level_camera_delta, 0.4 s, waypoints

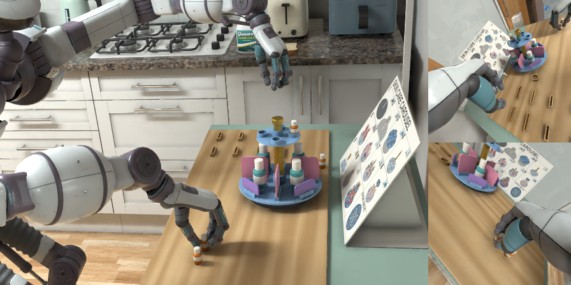R -90 780 1145, 5 100 1, 98 -5 18, 11, tips 22 41 153, 34 72 155, 9 73 155. L 125 605 1687, 0 100 0, -57 0 82, 24, tips 22 -36 153, 34 -80 155, 9 -80 154. Base. Camera 821, -4 42 90, 100 8 0

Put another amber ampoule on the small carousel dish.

R499480500500500500489t500507498i499497499m499496498 L500500500500500500501t500500500 B500500500
